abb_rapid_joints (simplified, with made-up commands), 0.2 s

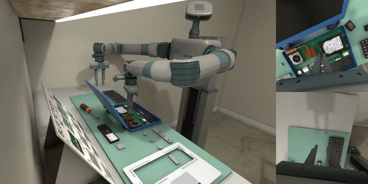R joints 81 64 -78 111 -93 95 -42, 547 -390 103, 0 0 -100, -100 2 0, 38. L joints 88 16 -98 108 86 -83 -103, 514 -10 40, 0 0 -100, -26 -97 0, 9. Torso joints 669. Base. Camera 955 699 462, -54 -77 -34, -83 55 6
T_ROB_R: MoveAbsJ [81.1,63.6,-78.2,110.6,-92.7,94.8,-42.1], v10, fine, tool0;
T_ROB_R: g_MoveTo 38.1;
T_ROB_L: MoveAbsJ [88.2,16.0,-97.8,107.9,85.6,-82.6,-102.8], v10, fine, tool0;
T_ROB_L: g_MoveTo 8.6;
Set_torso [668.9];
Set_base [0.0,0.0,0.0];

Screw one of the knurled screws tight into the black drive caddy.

T_ROB_R: MoveAbsJ [80.8,63.6,-78.3,110.6,-92.9,94.6,-42.1], v10, fine, tool0;
T_ROB_L: MoveAbsJ [88.5,16.2,-98.6,108.2,85.5,-81.5,-123.7], v20, fine, tool0;
T_ROB_L: g_MoveTo 0.0;
Set_torso [671.4];
Set_base [0.0,0.1,0.0];
